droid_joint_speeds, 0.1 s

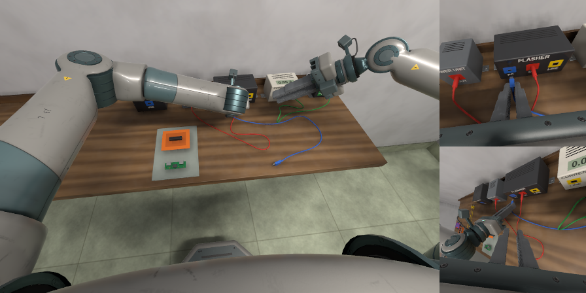R joints 71 72 -70 117 -73 49 44, 575 -246 177, 30 70 -65, 1 -68 -73, 19. L joints 86 4 -106 97 -142 82 105, 691 -87 46, 71 0 -71, 1 -100 1, 11. Torso joints 701. Base. Camera 128 -10 565, 57 -6 -82, -10 -100 0

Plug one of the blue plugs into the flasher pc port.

[0.00, 0.00, 0.00, 0.00, 0.00, 0.00, 0.00, 0.86, 0.00, 0.01, 0.00, 0.00, -0.01, -0.01, 0.00, 1.00, 0.000, 0.000, 0.000, 0.00]
